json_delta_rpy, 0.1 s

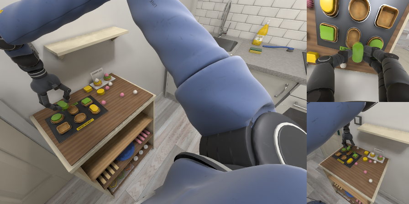R 795 32 84, 3 0 -100, -33 94 -1, 28, tips 0 -26 176, 15 24 178, -15 24 178. Base. Camera 120 -55 562, 54 -45 -71, -64 -77 0

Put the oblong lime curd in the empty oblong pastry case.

{"arm": {"position": {"x": -7.5, "y": -8.6, "z": -2.3}, "rotation": {"roll": 0.0, "pitch": -0.2, "yaw": -2.9}, "grip": 0.09}}
